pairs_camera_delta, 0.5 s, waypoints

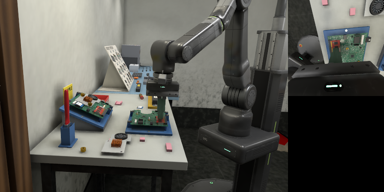R 60 68 817, -4 97 23, -100 -4 1, 0. Camera 309, 4 -97 -24

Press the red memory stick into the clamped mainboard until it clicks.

position x=+0 y=+12 z=+3 rotation rx=-0.1 ry=+0.0 rz=+0.1 grip=+1
